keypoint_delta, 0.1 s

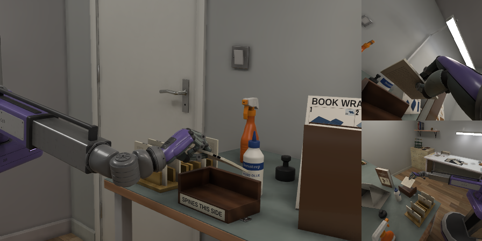R 67 317 1245, 82 41 39, 35 -91 23, 1, tips 16 38 121, 23 54 121, 8 54 122, -8 28 65, -17 31 56. Base. Camera 487, 0 19 98, 100 -1 0

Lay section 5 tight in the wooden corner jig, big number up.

R489561480519458503511465498t504525487i497487495m497487493r500500498l500499501 B500500500
